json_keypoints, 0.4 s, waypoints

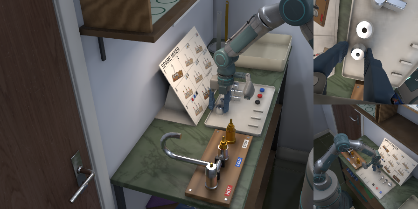R 567 77 27, 0 0 -100, -86 -51 0, 46. Base. Camera -363 1015 924, 70 -45 -55, -58 -81 -8
{"arm": {"points": [566.2, 77.2, 147.4, 595.0, 94.2, 27.5, 538.3, 60.6, 27.2]}, "base": [0.0, 0.0, 0.000]}

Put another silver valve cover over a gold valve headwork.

{"arm": {"points": [566.1, 77.3, 147.1, 576.3, 83.3, 27.1, 556.8, 71.7, 27.0]}, "base": [-0.1, 0.0, 0.000]}
